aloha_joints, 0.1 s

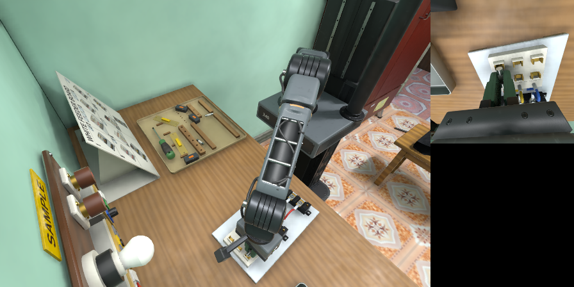R joints -31 62 57 0 61 25, 576 315 857, 0 0 -100, 10 -99 0, 9. Torso joints 498. Base. Camera 796 447 1484, -41 -56 -72, -81 58 0
[-0.547, 1.082, 0.999, 0.003, 1.057, 0.445, 0.09, 0.498, 0.000, 0.000, 0.000]

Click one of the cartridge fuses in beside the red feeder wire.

[-0.547, 1.088, 0.999, 0.002, 1.052, 0.445, 0.06, 0.498, 0.000, 0.000, 0.000]
